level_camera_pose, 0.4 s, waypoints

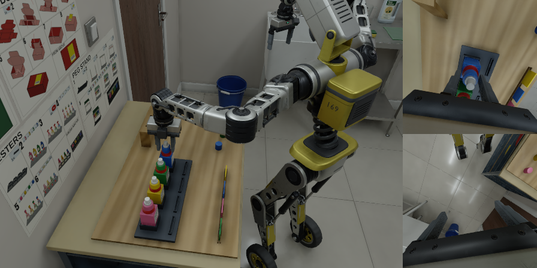R 373 604 1388, 0 100 0, -82 0 -57, 110. L -112 773 849, 0 100 -1, 99 0 -13, 41. Base. Camera 899, 1 64 77, 100 -2 0
R593651597500600500418500443110 L472693462500600499599500487041 B500500500

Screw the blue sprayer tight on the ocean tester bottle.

L472693462500600500584500554026
